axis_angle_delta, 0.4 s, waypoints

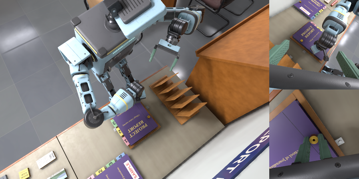R 348 -94 51, 1 -1 -100, 52 86 0, 19. L 383 55 400, 20 -74 -65, -94 -34 8, 110. Base. Camera 672 -401 1195, -32 28 -90, 69 72 -2

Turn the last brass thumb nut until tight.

right position: -0.1 0.2 0.0; rotation: 0.01 0.00 -1.00 54.4; gripper: 1.6
left position: 0.0 0.0 0.0
base: 0.0 0.0 0.0
